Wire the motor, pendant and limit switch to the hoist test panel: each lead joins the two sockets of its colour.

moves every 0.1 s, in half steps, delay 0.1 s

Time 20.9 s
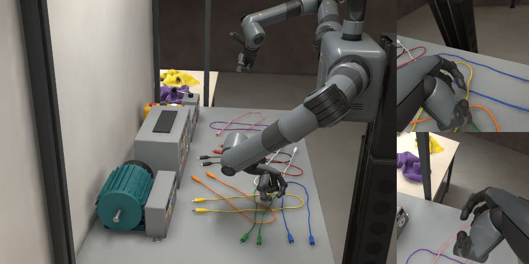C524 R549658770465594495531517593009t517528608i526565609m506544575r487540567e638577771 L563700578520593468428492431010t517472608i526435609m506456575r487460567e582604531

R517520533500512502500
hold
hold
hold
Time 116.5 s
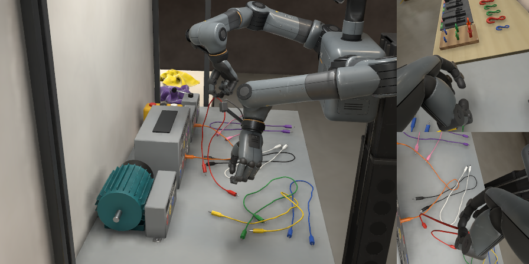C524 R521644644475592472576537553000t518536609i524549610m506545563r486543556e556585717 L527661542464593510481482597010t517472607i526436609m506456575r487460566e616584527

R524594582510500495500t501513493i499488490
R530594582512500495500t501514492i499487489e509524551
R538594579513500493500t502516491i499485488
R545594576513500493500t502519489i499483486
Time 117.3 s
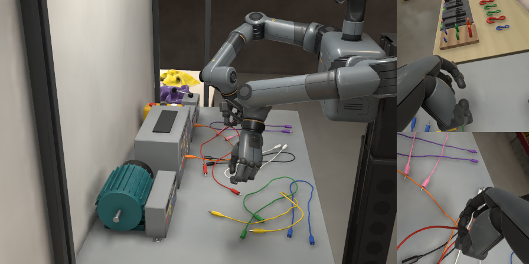C524 R537684677482597487579522558000t518536608i524549610m506545563r486543556e560597737 L527661542464593510481482597010t517472607i526436609m506456575r487460566e616584527

R550578566510500495500t501512494i499488491
R546568558508500495500
R539558553508500495500t501513493i499487490r500500501
R535552549506500497500t501512494i499488491
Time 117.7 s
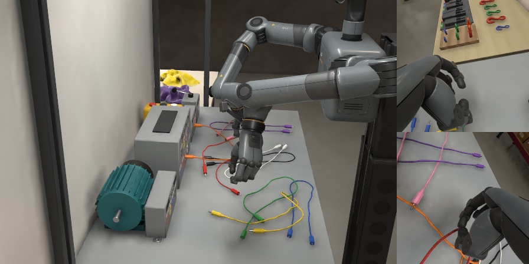C524 R548700691485599493579516559000t518536609i524549610m506545563r486543555e563603744 L527661542464593510481482597010t517472607i526436609m506456575r487460566e616584527

R530544543504500498500
R526536538
R519526530502500500500
R514520525
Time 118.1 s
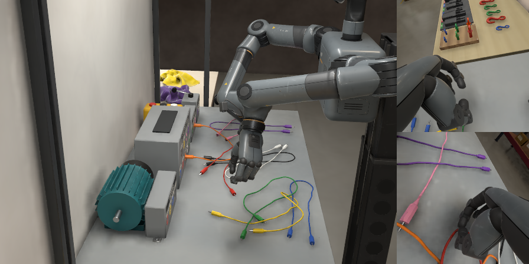C524 R554709701487599496579513559000t518536609i524549610m506545563r486543556e566607748 L527661542464593510481482597010t517472607i526436609m506456575r487460566e616584527

R509512515
R505506508
R502502504
hold
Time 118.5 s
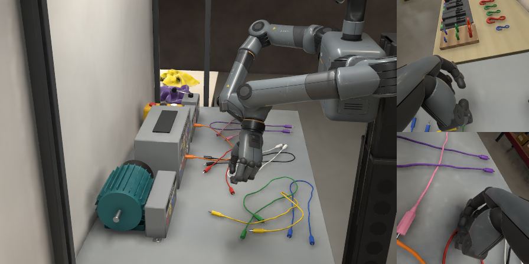C524 R556711703486599496579513559000t518536609i524549610m506545563r486543556e568608750 L527661542464593510481482597010t517472607i526436609m506456575r487460566e616584527

hold
hold
Ri499489491m500500501 L500512524498486500500
Rt500507496i500496495m500499503r500499503 L503526552498470498500
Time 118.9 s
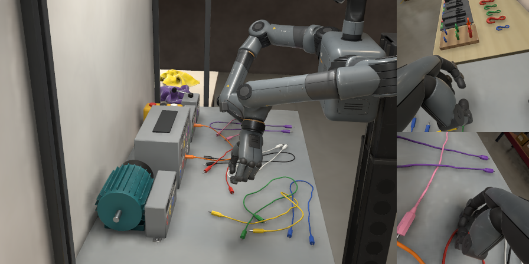C524 R556711703486599496579513559000t518536609i524549610m506545563r486543556e568608750 L528662544463593508477483596010t517472607i526436609m506456575r487460566e613584527

R498500498t500498498i501508498m500498507r500499505 L501536572498456496500
Rt499492499i501515499m500499511r500497508 L502542580498446496500
R498498498t499490500i501515500r500499506 L502542582498438496500e369512537
R500496496t499493501i501510501r500499505 L503538578497436494500
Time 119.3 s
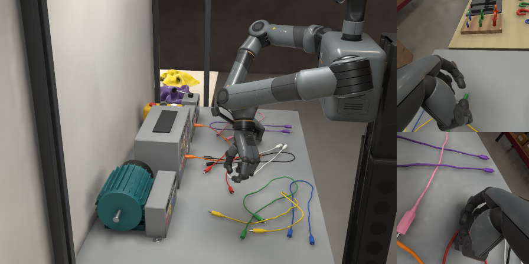C524 R556711703487599496579513559005t517531607i525561608m506544573r487541564e568608750 L528671560466594493442485580010t517472607i526436609m506456575r487460566e587586532

R500494496 L503536574497434494500
R500490498r500499502 L505538572499434494500
R500472502 L503536570502434496500
R501452510 L500534568502434496500
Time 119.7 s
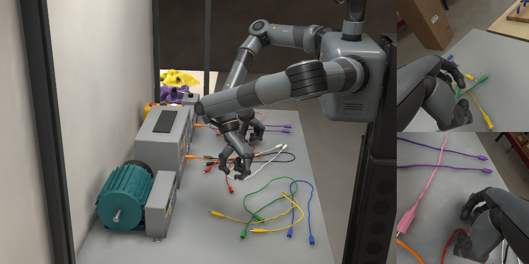C524 R556708703487599496579513559010t517528608i526565609m506544575r487540567e568606751 L529679576478595477410489543010t517472607i526436609m506456575r487460566e567593542

R501430530502496502500 L501536570502434496500
R501416554504492504500 L501536570504436496500
R497422579505486506500i500499500 L501536570504434496500e471536529
R497438597507482507500 L501536570504434498500
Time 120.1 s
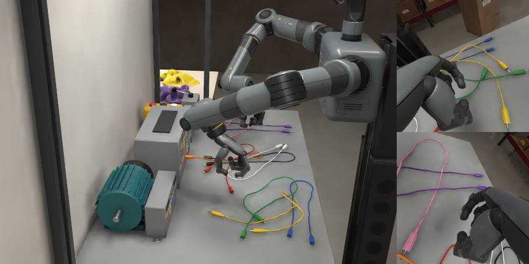C524 R555694711484599497576514563010t517528608i526565609m506544575r487540567e574597757 L530686589493596471400493500010t517472607i526436609m506456575r487460566e559600549

R496446605509480509500 L501540574504436498500
R496448609511478509500e597456547 L499542576506438497500
R496448609511476511500e606462540 L499542574506444499500
R494448607509476513500 L501538570506456501500
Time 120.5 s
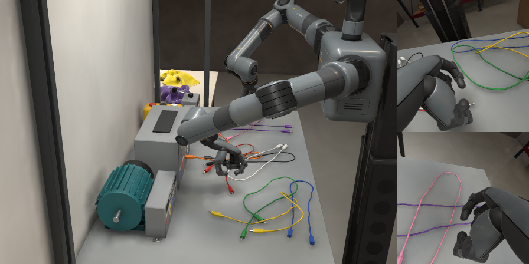C524 R554680738476597500562515577010t517528608i526564609m506544575r487540567e600585770 L531696608511596475413497450010t517472607i526436609m506456575r487460566e554611555

R496448607507476513500 L501528554504474502500
R496448609507478511500 L501520536
R494448611507478511500 L500512518
R494450605507480511500
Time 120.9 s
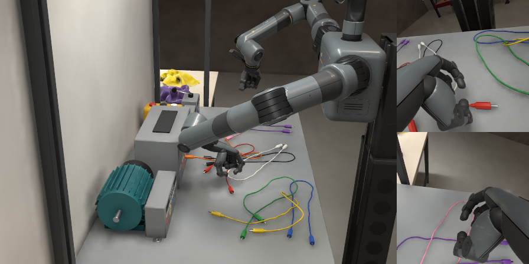C524 R552670758469595499548517586010t517528608i526564609m506544575r487540567e621584775 L531700617514596477420498441010t517472607i526436609m506456575r487460566e553615558

R496456587505486510500 L500500500
R498466566505492506500
R498480538502496502500
hold
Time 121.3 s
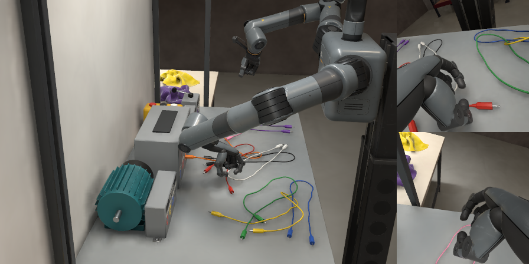C524 R552661775463593498539517591010t517528608i526564609m506544575r487540567e640586773 L531700617513597478420497441010t517472607i526436609m506456575r487460566e553616559

L498500500500498500500
hold
hold
hold
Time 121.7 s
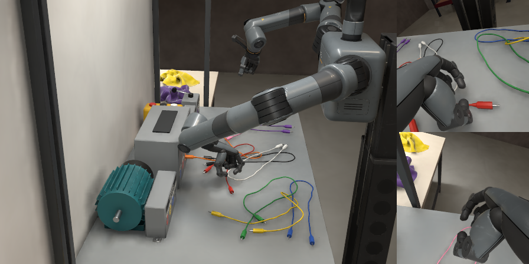C524 R551661776464593498539517591010t517528608i526564609m506544575r487540567e641586773 L531700617513597478420497440010t517472607i526436609m506456575r487460566e553616558

hold
L502524484500502500500
L503546472500504500500
L504550476500504500500
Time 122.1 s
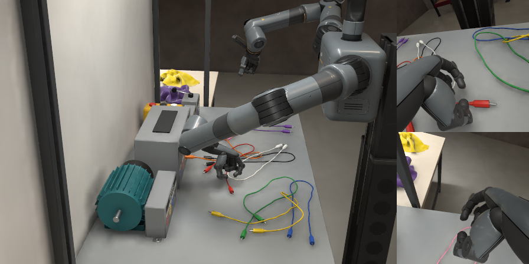C524 R551661776464593498539517591010t517528608i526564609m506544575r487540567e641586773 L531704615513597478420497441010t517472607i526436609m506456575r487460566e553616558

L501542486
L501530494
L502520500
hold
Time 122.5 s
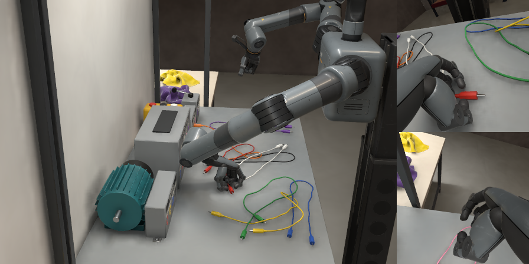C524 R551661776464593498539517591010t517528608i526564609m506544575r487540567e641586773 L532712612513597478419497442010t517472607i526436609m506456575r487460566e554621559

L500504500
Lt499500501
hold
Lt499498501i500502500
Lt499496501i499505500
hold
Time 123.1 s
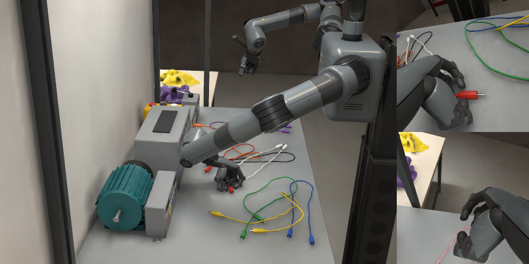C524 R551661776463593498539517591010t517528608i526564609m506544575r487540567e641586773 L531712612513597478419497442009t518472607i526436609m506456575r487460566e553621559

Li499505500
Li499505500
hold
Lt500498499i500503498
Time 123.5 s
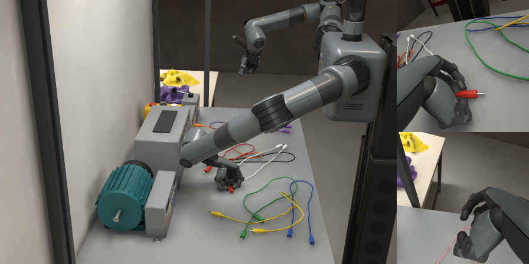C524 R551661776463593498539517591010t517528608i526564609m506544575r487540567e641586773 L531712612512597478419497442003t518469607i525442609m506456575r487460566e553621559

Lt501488494i499511492m500500497r500500498
Lt503480489i499518486r500500497
Lt503478489i498519486m500500497
Lt504478489i498520487m500500497r500500497
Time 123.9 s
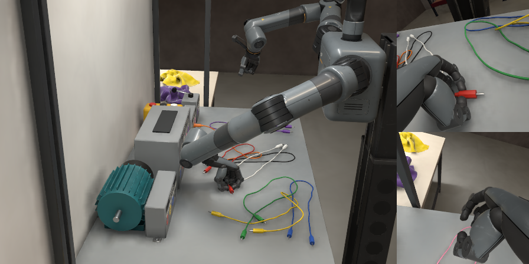C524 R551661776464593498539517591010t517528608i526564609m506544575r487540567e641586773 L531712612513597478419497442000t516466605i525445607m506456572r487460564e553621559

Lm500500497r500500497
Lm500500497
Lm500500497r500500497
hold
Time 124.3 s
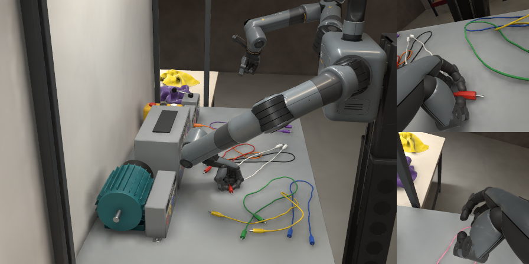C524 R551661776463593498539517591010t517528608i526564609m506544575r487540567e641586773 L531712612512597478419497442000t515466605i525445608m506456569r487460561e553621559

L500500500i498520486m500500497r500499497
L500482500
L500460496500504500500m500500497r500499498
L496440478498520502500t507482491i499517488m500500497r500499498
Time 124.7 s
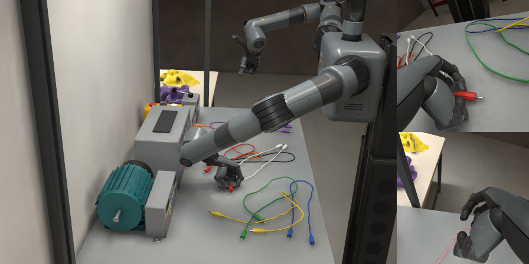C524 R551661776464593498539517591010t517528608i526564609m506544575r487540567e641586773 L531710612512597478419497442000t514465606i525445608m506456566r487459558e554621559

L494432454498536502500t507486494i499513491r500499498
L492442434498550502500t506490496i499510494m500499498
L491456423498558504500t506487494i499512492r500499499
L488472417496564504500t506484492i499515490r500499500e508456483
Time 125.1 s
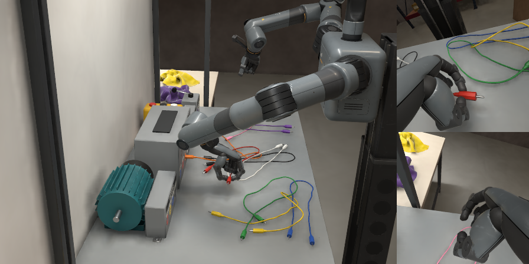C524 R551661776463593498539517591010t517528608i526564609m506544575r487540567e641586773 L529696599500597474404493474000t516466606i525445608m506455563r486458556e556609553

L488482417496566504500t506482490i499517488
L490490417498566504500t507480489i499519486
L490496419498566504500t507478487i499520484m500500501
L488500419501566506500
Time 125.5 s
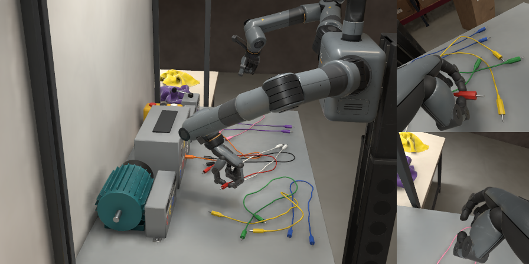C524 R551661776464593498539517591010t517528608i526564609m506544575r487540567e641587773 L527693583486596476402490517000t516466606i525445608m506455563r486457556e558603550

L488502417501568506500
L486502417501566506500t507478488
L484502417502566504500
L480506414502564504500
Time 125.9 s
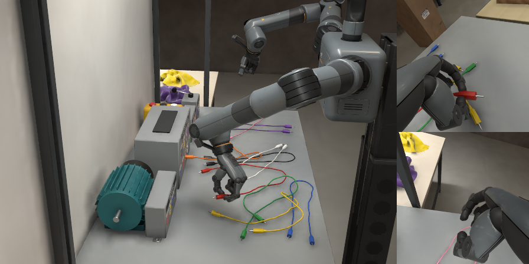C524 R551661776464593498539517591010t517528608i526564609m506544575r487540567e641587773 L522694563471595490427485567000t515466606i525445608m506455563r486457556e570596539

L472508414502562504500
L457510424502556502500e538486478
L444512439502546502500e515490493
L443512469502528502500
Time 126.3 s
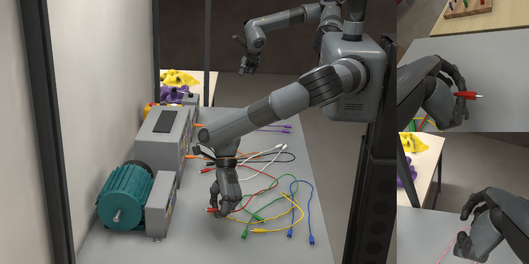C524 R551661776463593498539517591010t517528608i526564609m506544575r487540567e641586773 L515695548468595504457482589000t515466606i525445608m506455563r486457556e578593535

L451512493
L472506503
Lt508482490i499517488m500500499
Lt507485493i499514491
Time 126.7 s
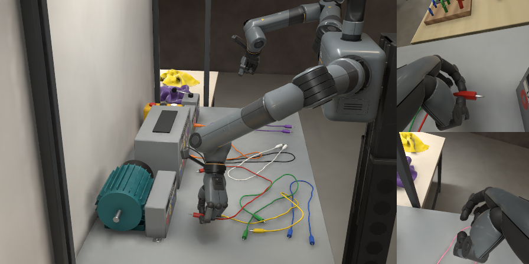C524 R551661776464593498539517591010t517528608i526564609m506544575r487540567e641586773 L507697546469595507465482592000t515466606i525445608m506455563r486457556e575594536

L502500500t506490496i499510494r500500499
Lt505491496
Lt505490496i499510494r500500501
Lr500500501
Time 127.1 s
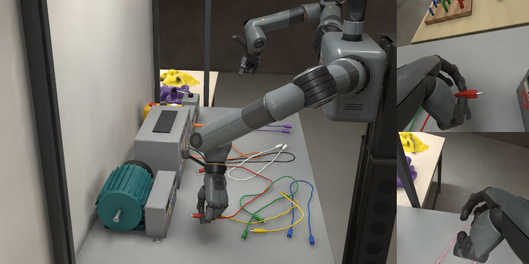C524 R551661776463593498539517591010t517528608i526564609m506544575r487540567e641586773 L507697546468595507465482592001t518467607i525445608m506455563r486457555e575594536

hold
hold
hold
hold
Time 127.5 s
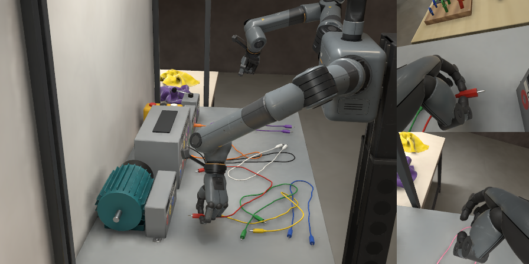C524 R551661776463593498539517591010t517528608i526564609m506544575r487540567e641586773 L507697546468595507465482592001t519468607i525445608m506455563r486457556e575595536

hold
hold
hold
hold
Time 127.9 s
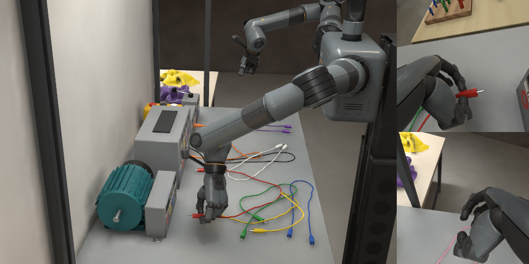C524 R551661776464593498539517591010t517528608i526564609m506544575r487540567e641586773 L507697546468595507465482592001t519468607i525445608m506455563r486457556e575595536

L484504502500512500500
L468510503498522500500
L458514504498518500500
L456516504500512500500
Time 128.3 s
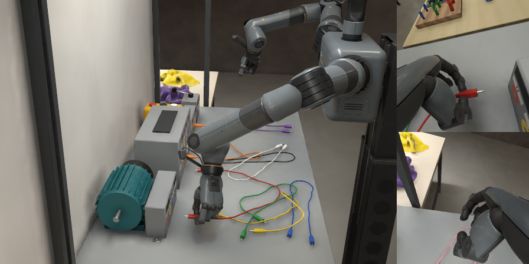C524 R551661776463593498539517591010t517528608i526564609m506544575r487540567e641586773 L501699547469595509475482595001t519468607i525445608m506455563r486457556e572596538

L464518505
L476516502
L488510501t501489495m500500501
hold
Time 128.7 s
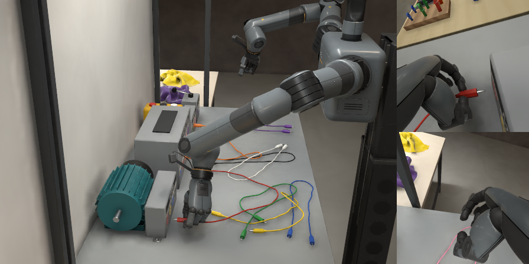C524 R551661776464593498539517591010t517528608i526564609m506544575r487540567e641586773 L495703548470595511477482596001t519468607i525445608m506455563r486457556e568599540

L500500500500502502500
hold
hold
L496498498500498500500
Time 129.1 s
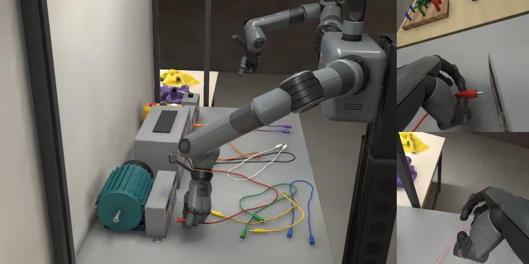C524 R551661776463593498539517591010t517528608i526564609m506544575r487540567e641586773 L495703548469595511478482596001t518467607i525445608m506455563r486457556e568599541

L492498499500496500500
L488498501
L488500503
L488500501
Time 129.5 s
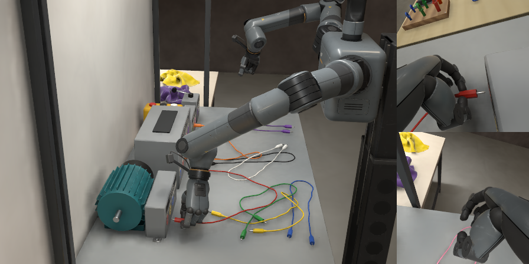C524 R551661776464593498539517591010t517528608i526564609m506544575r487540567e641586773 L493702548469595510477482596001t518467607i525445608m506455563r486457556e567600542

L490500501
L490498501
L492500501
L494500501
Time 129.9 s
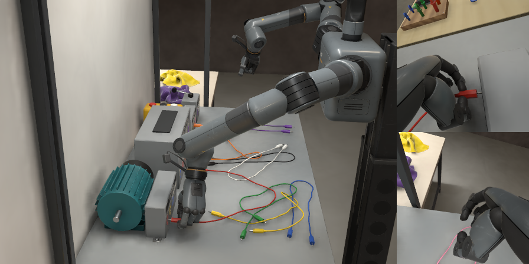C524 R551661776463593498539517591010t517528608i526564609m506544575r487540567e641586773 L491702548469595510477482596001t518467607i525445608m506455563r486457556e566600542

L496498502500500500500t503488495
Lt504485493i499513492
Lt504483491i499515490
L496500500500498500500t505480489i499518487
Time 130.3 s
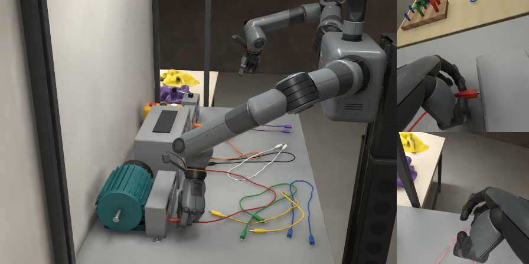C524 R551661776463593498539517591010t517528608i526564609m506544575r487540567e641586773 L491702548469595510476482595000t517467607i525445608m506455563r486457556e565601543

L492498501500492500500t505478487i499520485
L488498503500486500500t505478487
L486498505500482500500
L484498505500482500500
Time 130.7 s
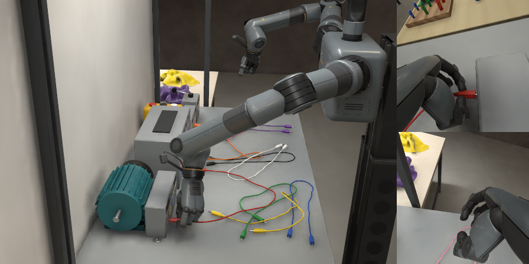C524 R551661776463593498539517591010t517528608i526564609m506544575r487540567e641586773 L490702548469595508469482593000t515465606i525445608m506455563r486457556e564601544

L482498506500486500500
L482500506500490500500
L484500503
L482500504t508479489i498523484
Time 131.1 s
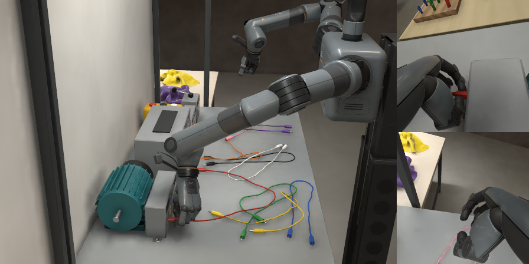C524 R551661776463593498539517591010t517528608i526564609m506544575r487540567e641586773 L488702548469595505460482590000t512463605i525445608m506455563r486457556e561603546

L478500504
L476500506
R496502502
L485500507
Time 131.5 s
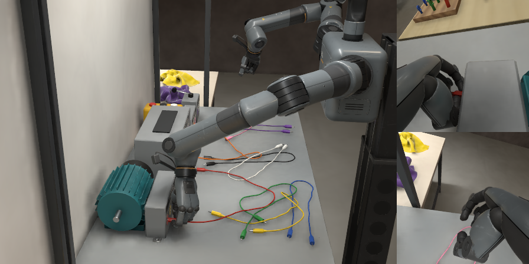C524 R552661775463593498538517591010t517528608i526564609m506544575r487540567e641586773 L486702548468595505460482590000t509462604i525445609m506455563r486457556e560604548

R498502502
L487500507
L487500507500504500500
L492498505500512500500
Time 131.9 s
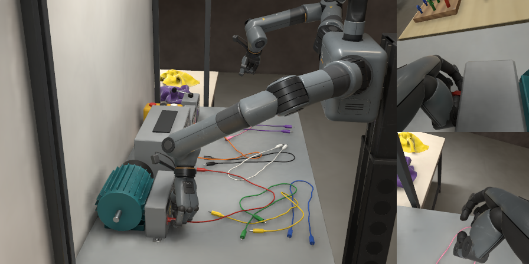C524 R552661776463593498538517591010t517528608i526564609m506544575r487540567e641586773 L486702548468595505460482590000t509461604i525445609m506455563r486457556e560604548

L498498504500518500500
L500500502500520500500
R496502500 L504500502502518500500
R498500500 Lt510479488i498523482
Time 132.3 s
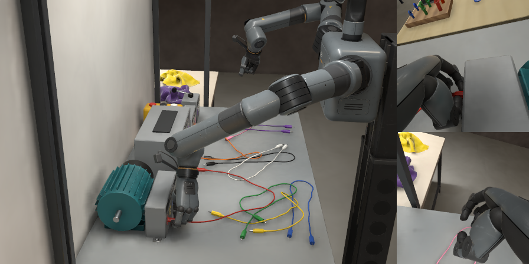C524 R551661776463593498539517591010t517528608i526564609m506544575r487540567e641586773 L487702548469595509472482594000t511463605i525445609m506455563r486457556e563602545

L500500504500504500500
R500500500 L502500504
hold
R498500500500498500500 L502500502t508483491i499519487
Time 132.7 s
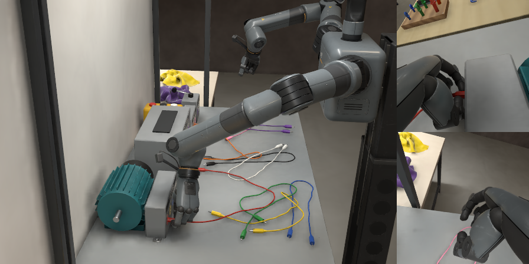C524 R551661776464593498539517591010t517528608i526564609m506544575r487540567e641586773 L487702548469595509473482594000t511463605i525445609m506455563r486457556e563602545

Lt503494498i500507497
Lt500501500i500500501
Li500499500
R502500500 Lt500501499i500499499
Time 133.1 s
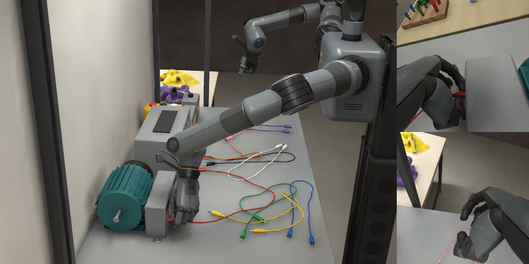C524 R551661776464593498538517591010t517528608i526564609m506544575r487540567e641586773 L487702548469595509473482594000t510465606i525444611m506455563r486457556e563602545

R502500502 L500500502t500502499i500498498
R502500502 Lt501505500i500494499m500500502r500501502
Lt505509501i501491499m500501505r500501505
Lt506506502m500502507r500501505
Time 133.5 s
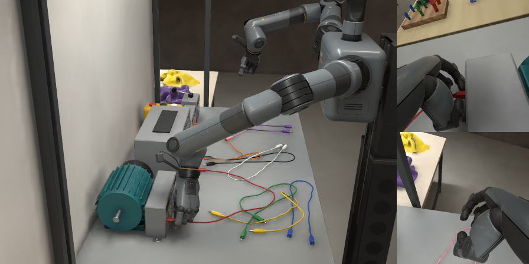C524 R551661776464593498538517591010t517528608i526564609m506544575r487540567e641586773 L487702548469595509473482595005t511468605i525439609m506455564r486458557e563602545

Lt505502502i500497500m500501508r500501505
Lm500500506r500501505
L502500500m500499504r500501505
L508498499t501500500i500501500
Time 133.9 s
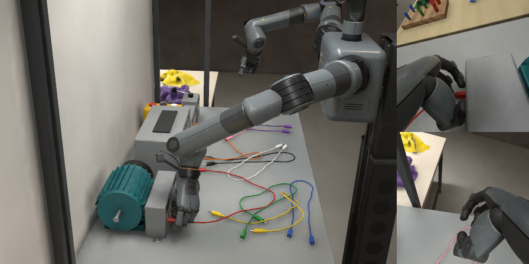C524 R551661776464593498538517591010t517528608i526564609m506544575r487540567e641586773 L487702548469595509473482595010t516472608i526435609m506456573r487459564e563602545

L528484497m500500501
L550470495
L578456499
L597450509498500500500
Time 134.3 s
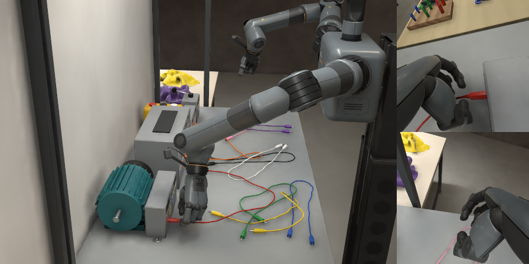C524 R551661776464593498538517591010t517528608i526564609m506544575r487540567e641586773 L497696548469594509473482595010t517472608i526435609m506456575r487459566e571596539

L583462550e537464482
L553482595496498500500e487484511
L525496620494498503500
L510506630
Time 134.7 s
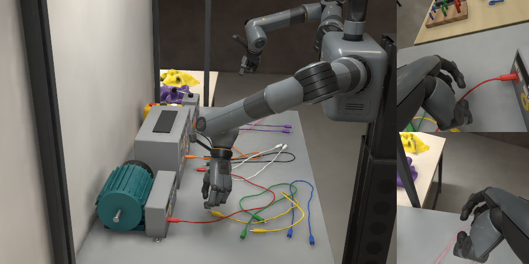C524 R551661776463593498538517591010t517528608i526564609m506544575r487540567e641586773 L511691565467594506473484595010t517472608i526435609m506456575r487459566e572592539

L506508628496498500500
L506508626494498503500
L506508626494498505500
L508508626496498502500e432524589
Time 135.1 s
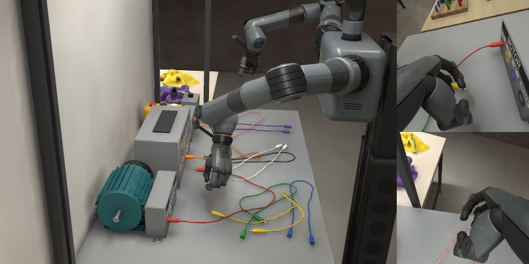C524 R551661776464593498538517591010t517528608i526564609m506544575r487540567e641586773 L512692589465594503472487595010t517472608i526435609m506456575r487459566e560596549

Re500504500 L506508626496498502500
L504510626494500503500
L506514624496500502500
L506516622496498504500
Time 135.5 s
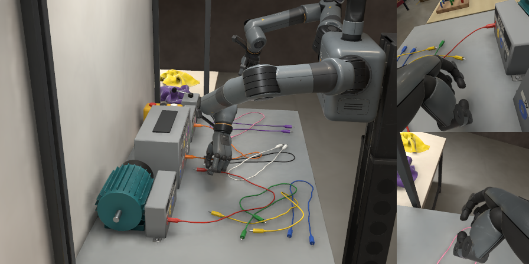C524 R551661776464593498538517591010t517528608i526564609m506544575r487540567e642587773 L513695620463593498471490595010t517472608i526435609m506456575r487459566e544605576

L506520608
L505522592498500502500
L502518566
L502514542
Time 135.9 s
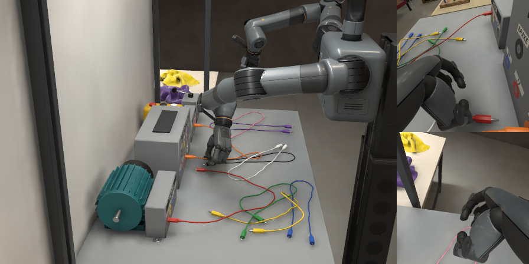C524 R551661776464593498538517591010t517528608i526564609m506544575r487540567e642587773 L514699639462592496470492595010t517472608i526435609m506456575r487459566e541611592

L502508520
hold
hold
hold
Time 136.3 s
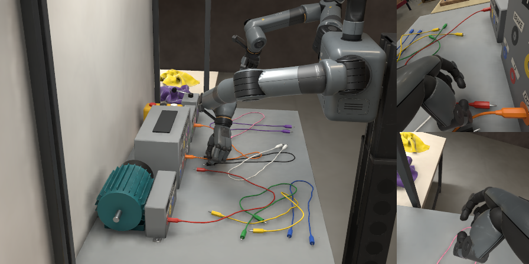C524 R551661776464593498538517591010t517528608i526564609m506544575r487540567e642587773 L514700643462592496470492595010t517472608i526435609m506456575r487459566e542614597

L486516501
L474532504
L478540502
L484538502
